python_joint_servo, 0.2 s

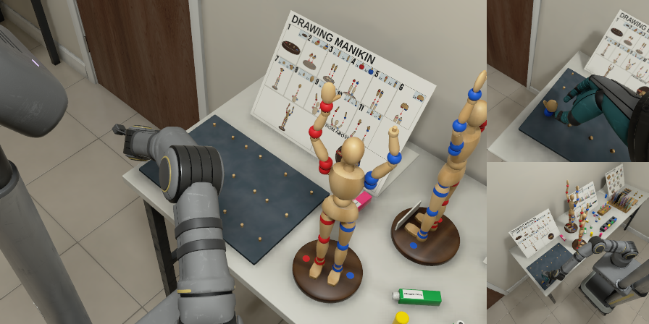R joints -50 60 23 74 -85 38 128, 373 529 873, -1 35 -94, 100 2 0, 13, tips 13 21 105, 13 58 105, 5 36 62. Torso joints 591. Base. Camera -124 -261 1885, 46 47 -76, 71 -70 -1
arm.servo_j([-0.872, 1.049, 0.407, 1.291, -1.475, 0.672, 2.238])
arm.gripper.move(0.013)
arm.move_thumb(0.013, 0.021, 0.105)
arm.move_index(0.013, 0.058, 0.105)
arm.move_middle(0.005, 0.036, 0.062)
torso.move(0.591)
base.move(0.000, 0.000, 0.000)

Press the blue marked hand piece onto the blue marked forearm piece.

arm.servo_j([-0.885, 1.110, 0.395, 1.230, -1.492, 0.644, 2.248])
arm.move_thumb(0.013, 0.021, 0.104)
arm.move_middle(0.005, 0.036, 0.063)
